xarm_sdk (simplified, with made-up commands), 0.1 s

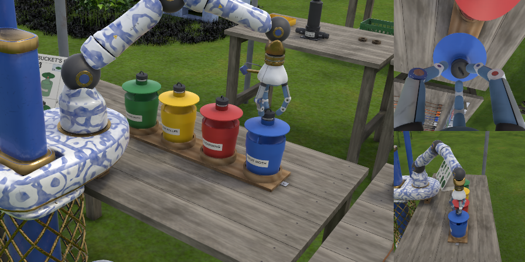R 435 -426 245, 0 -1 -100, 97 -23 0, 42, tips 0 -34 149, 21 12 146, -26 14 148. Base. Camera -896 -1062 875, 74 50 -44, 58 -81 4
arm.set_servo_cartesian([434.9, -426.4, 245.2, -179.8, 0.5, 76.7])
arm.set_gripper_position(250)
arm.move_thumb(0.0, -33.5, 149.1)
arm.move_index(20.6, 11.6, 146.3)
arm.move_middle(-26.0, 14.1, 148.4)
base.move(0.0, 0.0, 0.0)

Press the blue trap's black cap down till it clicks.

arm.set_servo_cartesian([436.1, -425.6, 245.9, -179.7, 0.5, 76.7])
arm.set_gripper_position(308)
arm.move_thumb(0.0, -26.5, 147.1)
arm.move_index(34.6, 18.6, 149.3)
arm.move_middle(-26.0, 15.1, 147.4)
